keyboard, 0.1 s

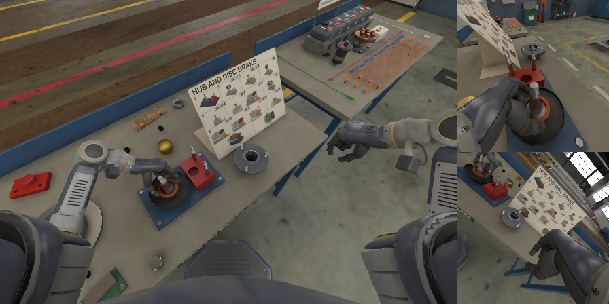R 315 445 274, 0 100 0, -71 0 71, 6, tips 15 32 124, 15 63 125, 6 43 74, -10 40 66, -21 40 59. L -210 589 236, 32 85 -41, -77 -2 -64, 42, tips 15 -7 124, 15 -84 125, 7 -43 73, -10 -40 64, -21 -40 58. Base. Head 0 57. Camera 653, 0 84 54, 100 0 0

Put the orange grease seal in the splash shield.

L> f3 x15
